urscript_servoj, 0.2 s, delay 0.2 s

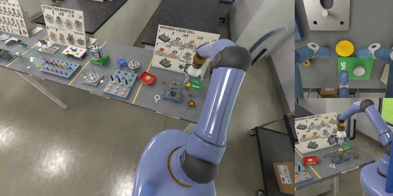R joints 8 47 7 80 -6 54 38, 607 -33 41, -1 1 -100, 79 -61 -1, 48, tips 0 -32 133, 28 16 133, -27 16 132. Torso joints 528. Base. Camera 8 164 702, 52 10 -85, 18 -98 0
servoj([0.1448, 0.8175, 0.1280, 1.4008, -0.1059, 0.9383, 0.6638])
rq_move(168)
set_thumb([0.000, -0.032, 0.133])
set_index([0.028, 0.016, 0.133])
set_middle([-0.027, 0.016, 0.132])
set_torso([0.528])
set_base([0.000, 0.000, 0.0000])

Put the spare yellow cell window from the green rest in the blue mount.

servoj([0.2658, 0.8522, 0.3206, 1.3997, -0.2831, 0.9447, -0.1028])
set_thumb([0.000, -0.033, 0.134])
set_middle([-0.028, 0.017, 0.133])
set_base([0.000, 0.000, 0.0001])
